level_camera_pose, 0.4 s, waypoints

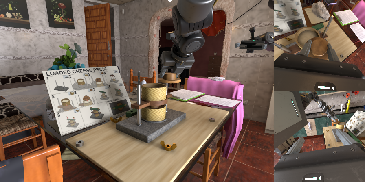R 603 -34 885, -65 10 -75, -76 -10 64, 110. L 133 84 659, -11 63 77, 99 0 14, 51. Base. Camera 337, 0 23 97, 100 1 0
R651491471435510425424490564110 L533521415489563577599500514051 B500500500

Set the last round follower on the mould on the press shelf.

L525523423488563577599500515041
